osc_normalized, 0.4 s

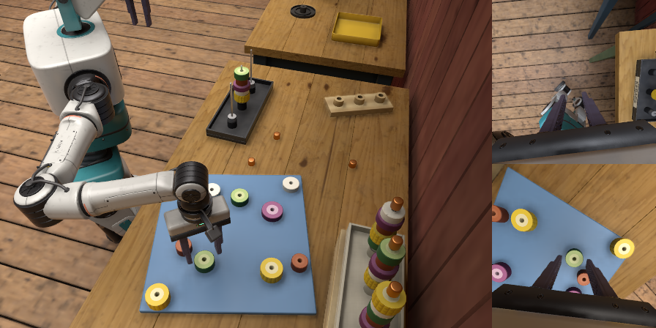R 179 -643 69, 0 0 -100, -100 7 0, 60. L 283 193 239, 1 0 -100, 79 -62 1, 40. Base. Camera 76 -1103 870, 29 62 -73, 91 -42 0

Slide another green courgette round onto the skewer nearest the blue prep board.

[-0.007, 0.002, -0.210, 0.000, 0.000, 0.000, 0.05, 0.000, 0.000, 0.000, 0.000, 0.000, 0.000, 0.37, 0.000, 0.000, 0.000]
